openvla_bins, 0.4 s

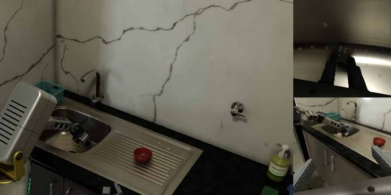R -160 325 1325, -29 -29 91, 93 -30 20, 110. L -345 260 2225, 23 55 81, 76 41 -50, 21. Camera 2021, 10 -87 -48

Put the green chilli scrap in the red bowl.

128 128 128 128 128 128 255 128 127 128 128 128 128 35
